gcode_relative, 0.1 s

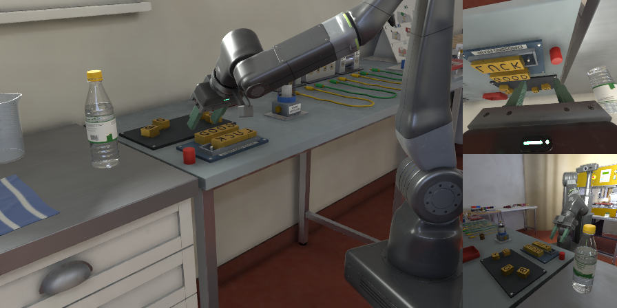R 387 385 956, 61 21 -77, -33 94 0, 56. Base. Camera -614 684 1274, 88 -32 -36, -35 -94 -3

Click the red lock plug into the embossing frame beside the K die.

G91 G1 X-4.0 Y3.8 Z0.1 A-0.1 B0.0 C7.7 S56.2
